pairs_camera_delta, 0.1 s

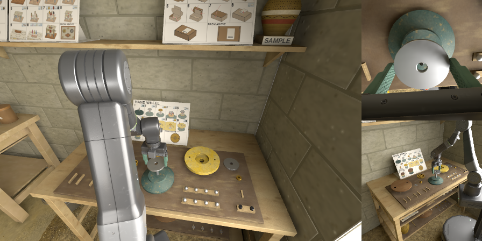R -125 212 756, 0 84 54, 99 7 -12, 91. Base. Camera 730, 0 -84 -54

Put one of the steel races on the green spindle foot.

position x=+0 y=+11 z=+7 grip=-10 | base forward=+0 left=+0 turn_left=+0.0
